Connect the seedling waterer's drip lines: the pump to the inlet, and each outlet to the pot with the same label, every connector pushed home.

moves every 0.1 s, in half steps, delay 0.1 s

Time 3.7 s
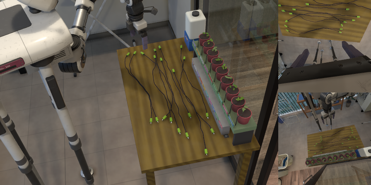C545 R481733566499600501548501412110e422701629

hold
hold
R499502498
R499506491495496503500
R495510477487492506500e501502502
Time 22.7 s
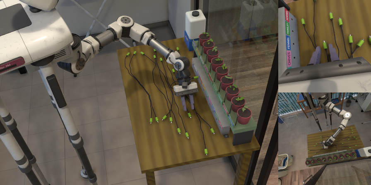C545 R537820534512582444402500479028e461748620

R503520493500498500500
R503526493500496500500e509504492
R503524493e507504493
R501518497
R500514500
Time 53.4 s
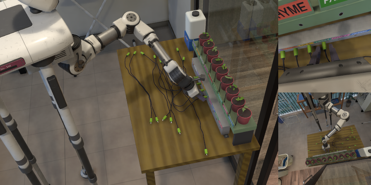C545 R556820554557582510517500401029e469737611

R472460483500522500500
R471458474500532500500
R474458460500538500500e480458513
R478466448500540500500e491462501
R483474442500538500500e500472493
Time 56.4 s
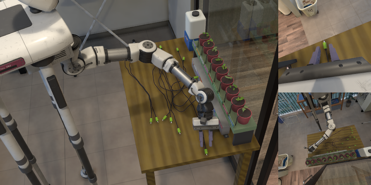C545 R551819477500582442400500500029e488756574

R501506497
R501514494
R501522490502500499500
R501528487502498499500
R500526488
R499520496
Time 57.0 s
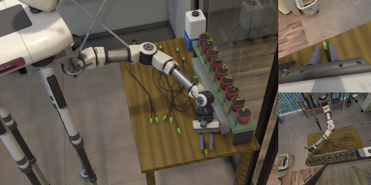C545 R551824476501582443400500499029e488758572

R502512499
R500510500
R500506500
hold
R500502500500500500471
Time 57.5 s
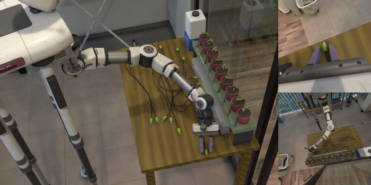C545 R551827475501582443400500499029e488760571

hold
hold
hold
hold
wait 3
R499488498500498500500
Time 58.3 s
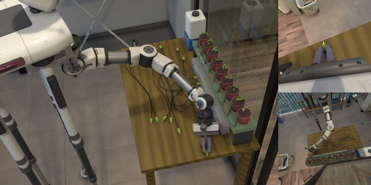C545 R551827475501582443400500498012e488760571

R499472498500492500500e504472509
R500448500500480500500
R501434502500470500500
R501424502500464500500e496428531
R499422506500462500500e498416526
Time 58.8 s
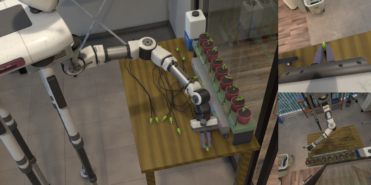C545 R551816475511582444402500482012e489752575

R498424516500462500500e492408524
R497430528500462500500e485414529
R495440544500462500500e479418533
R494450557500460500500
R492470568500460500500
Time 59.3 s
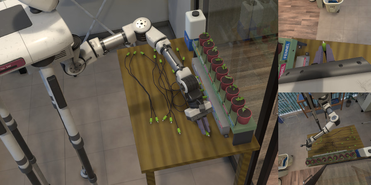C545 R550797482530582451414501449012e485729583

R492486575500460500500
R491500578498460501500e469472544
R491506578498460501500e472490545
R493510577500460500500
R493512577500460500500
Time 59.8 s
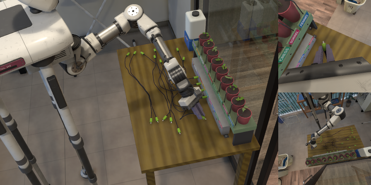C545 R547795502545582464438500422012e477717594

R493514577501460502500
R495518575501462502500e480494528
R498524573500462500500e484502523
R502530573500460500500e488512522
R508538567500460500500e497524517
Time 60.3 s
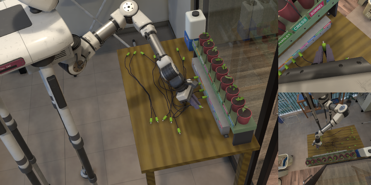C545 R546801522555582482469500405012e471716603

R512546562500460500500e504532509
R516554557502460499500e512540500
R520556549502462499500e516544495
R522554541500464500500e518546491
R521552532500468500500e519540485
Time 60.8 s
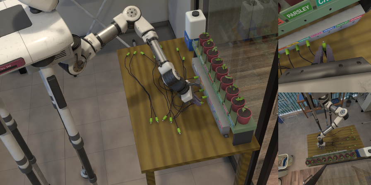C545 R550813538558582503505500400012e473725605

R517542522500480500500
R513530513500492500500
R507516507
hold
R500500500
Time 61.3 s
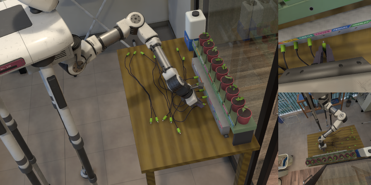C545 R554822542557582510517500401012e476733603

hold
hold
hold
hold
hold
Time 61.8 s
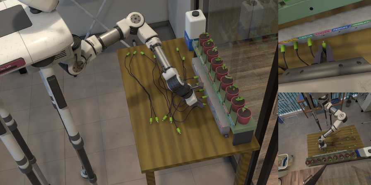C545 R554822542557582510517500401012e476733603

hold
hold
hold
hold
hold
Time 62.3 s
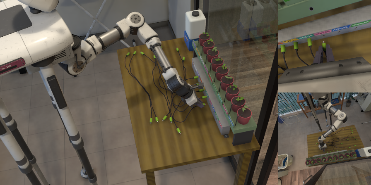C545 R554822542557582510517500401012e476733603

hold
hold
hold
hold
hold
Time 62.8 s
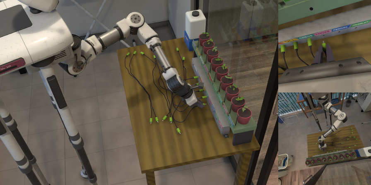C545 R554822542557582510517500401012e476733603

hold
hold
R513498498
R526496495
R524498496
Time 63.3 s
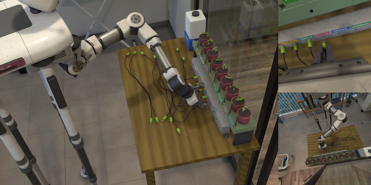C545 R555821542557582510517500402012e476733602

R516500499
R511500502
R512498504
R515500505
R518500505
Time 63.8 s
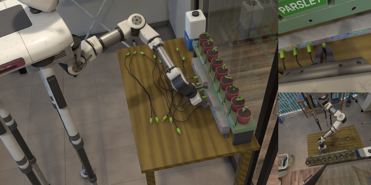C545 R559821542556582510517500401012e477734601

R519500507501500497500e502496496
R522500507
R519500507501498494500
hold
R511500505501500497500
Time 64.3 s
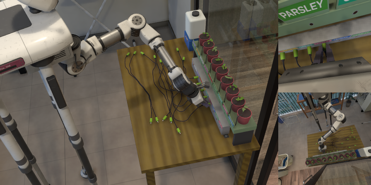C545 R560821542556582510517500402012e478734600

R505500504
R501500502
R497500499502500499500
hold
hold
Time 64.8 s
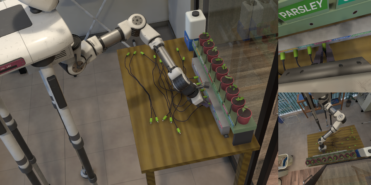C545 R560821542557582510517500401012e477734600

R497500499500500500517
hold
hold
hold
hold
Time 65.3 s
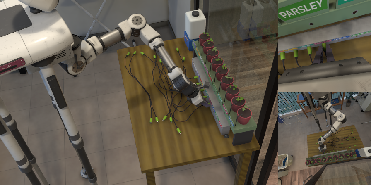C545 R560821542557582510517500401016e477734600

hold
R498498501
R490488499
R482478498500504500500
R478474495500516500500
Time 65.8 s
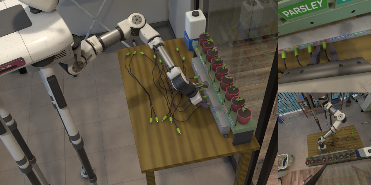C545 R559820542557582510517500401029e477733601

R479476497500530500500e476466525
R478476495500538500500
R475478495498540501500
R474480493498540501500
R473480496500540500500
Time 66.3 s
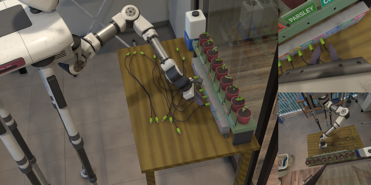C545 R552813541557582493488500401029e471726608

R472480494500540500500e472464519
R470484494500540500500
R470486494500540500500e472486523
R470488494498540501500e472496526
R470488494498540501500e476490518
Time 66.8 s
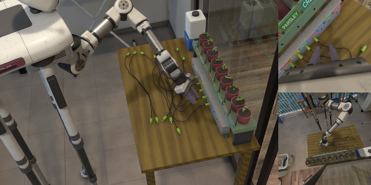C545 R545809539551582473453500412029e463719614

R468490492500540500500e475502524
R467492493500540500500e475528531
R467496493500540500500e474540534
R467496493500542500500e477542530
R466498491500542500500e482544524
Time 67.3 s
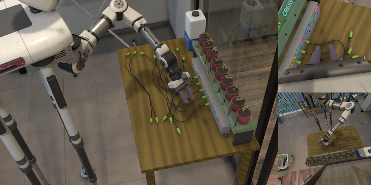C545 R536807538538582457425500434029e456722621

R466500491500542500500
R467502493500540500500
R467504493500540500500
R467506493500540500500
R467508493500542500500e501536502
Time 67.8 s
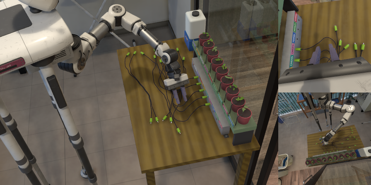C545 R527807535519582446406500466029e452735626

R468508492500540500500
R468510492500540500500
R468512492500540500500
R470514494500540500500
R471516495500540500500e516522487
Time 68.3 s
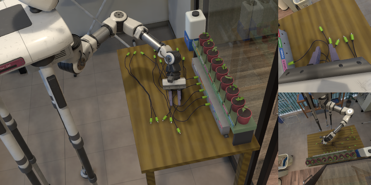C545 R519810533499582443400500502029e453744626

R472520494500540500500e519518485
R472522494500540500500e521518484
R474522493500540500500e521518484
R476520497500540500500
R478522495500538500500
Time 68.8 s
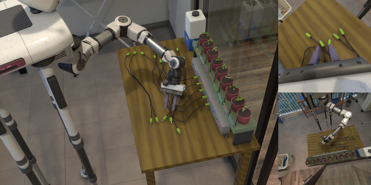C545 R511815532478582447408500538029e457749622

R483522497500532500500
R488518496500524500500
R492512498500516500500
R494506499500508500500
hold
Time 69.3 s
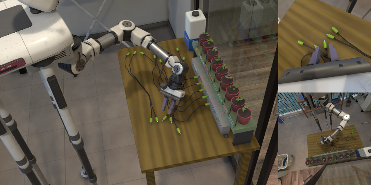C545 R508820531466582453419500559029e462754618

hold
R498506497500500500492e502494499
R494512494
R491522489502500499500
R488532489
R491528489500498500500
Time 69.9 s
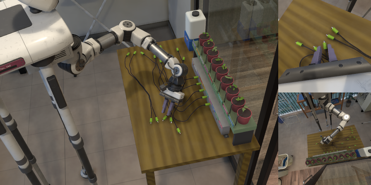C545 R506822530466582454419500559021e463754617

R494520494
R497516499
R500512500
hold
R500502500
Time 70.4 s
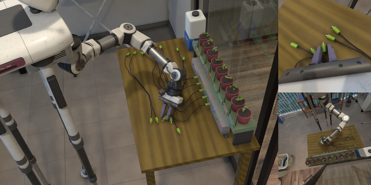C545 R505828529467582453419500558020e462758617

R500502500500500500480
hold
hold
hold
hold
hold
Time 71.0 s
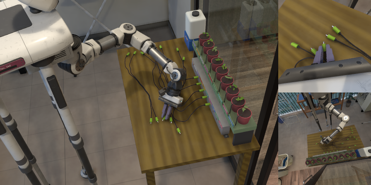C545 R505828528467582453419500558012e462758617

hold
hold
R503494501503498501500
R508484502503494501500
R511476502500482500500e492484510
R511474502500472500500e482482519
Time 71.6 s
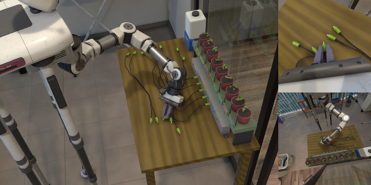C545 R506826529468582453417499556011e462757617

R513474501499466498500e478482522
R516474499499462498500e477480523
R518474502500462500500e475478524
R518474502498462501500e479478519
R520476501498462501500
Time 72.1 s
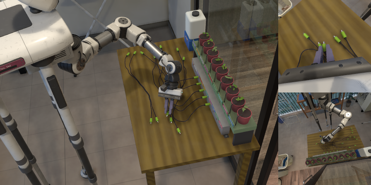C545 R510819529485582445404500526011e457751622

R522478500500462500500
R524480501500462500500
R524480501500462500500e489466509
R526484500500462500500e496462505
R528486498502462499500e500462500
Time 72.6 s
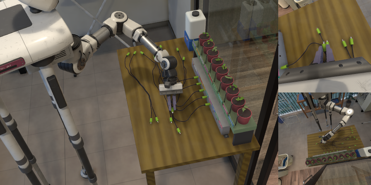C545 R516813529505582443400500491011e453745626

R529490500500462500500e504462495
R529494500500462500500
R531496499499462498500
R531500499500462500500
R532504501500462500500
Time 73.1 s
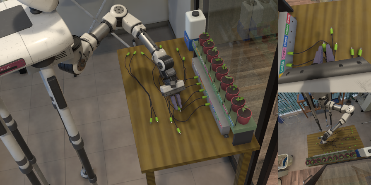C545 R524811529525582448409500458011e454734624

R531506499500462500500e524456475
R531508499500462500500e523470477
R531508499500460500500
R531510499500460500500
R531508499500460500500
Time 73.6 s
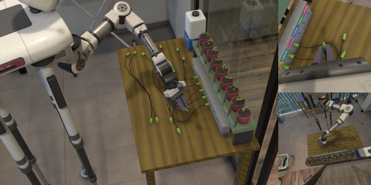C545 R532813529541582460429500429012e460727619

R531508499500460500500
R532508501502462499500
R530510502502462499500e522530483
R529510500500460500500e525530479
R529510500500460500500e527528475
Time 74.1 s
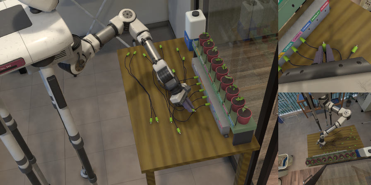C545 R540816529552582477458501409012e465736616

R529510500500462500500e527528472
R529510500500462500500e530526469
R530512502500462500500e530522466
R529510500501462497500
R526514500500462500500
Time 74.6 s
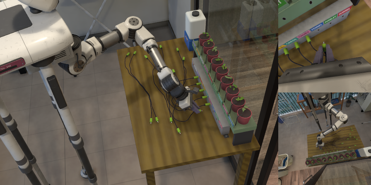C545 R548818529557582496492500400012e472743608

R526510500500466500500
R523510502500472500500
R524512503500482500500e515508476
R524512503
R514508500
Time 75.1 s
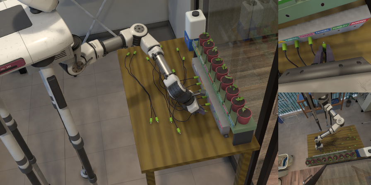C545 R555821530557582510517500401012e478748599

hold
hold
hold
R516498499502500492500
R529498497503500486500
R527498497502500489500
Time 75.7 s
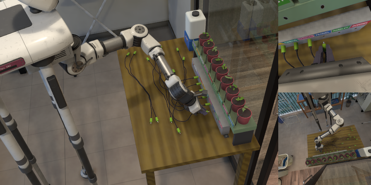C545 R557822530558581510517500401012e479749598

R516498499
R513498501
R514500503
R515500505
R518498505501498497500
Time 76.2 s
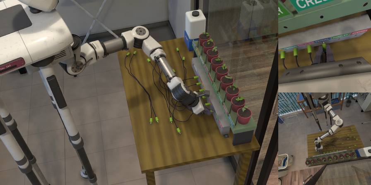C545 R562821529562578511517501401012e480750596

R520498506499498496500e502498496
R522498507e504492495
Re500498500
R516498506501500494500
R511498505
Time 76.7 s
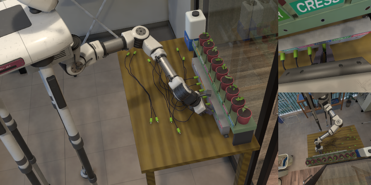C545 R563821530561578511517500401011e480749595

R507498503501500497500
R503498501
R498500501
hold
hold
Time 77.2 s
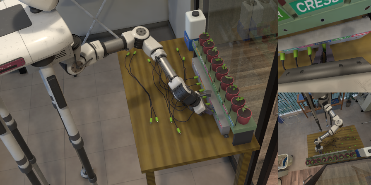C545 R563821530562578511517500401011e480750596

R498498501500500500517
hold
hold
hold
hold
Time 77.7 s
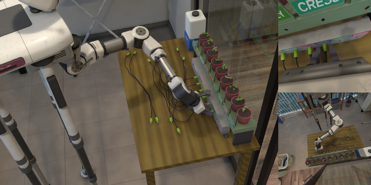C545 R563821530562577511517500401028e480750596

R492490498
R482478495500502500500
R475470495501514502500e488474522
R472468494501528502500e484462530
R468468492501534502500
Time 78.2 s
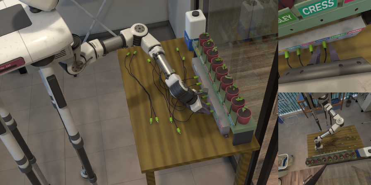C545 R559816529563578507510501401028e479747598

R465470490501538502500
R465468487499538503500
R461474485499538503500
R460478483501538502500e475464528
R459482481501538502500
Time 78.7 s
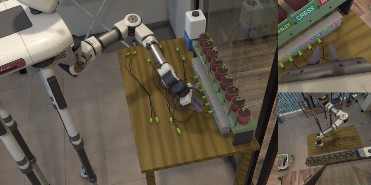C545 R549809525560579486476501403028e472739608

R458488480501538502500
R457496478502538503500
R457500475502538503500
R457504475499538503500
R459510477499540503500e490478507
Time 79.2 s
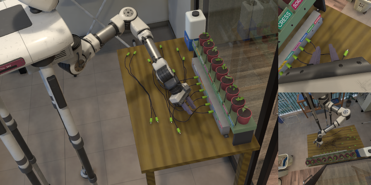C545 R538807520551580468444502417028e467732613

R460516479501540502500e496478501
R461520478501538502500
R461524478501538502500
R465528480499538503500
R469532482501538504500
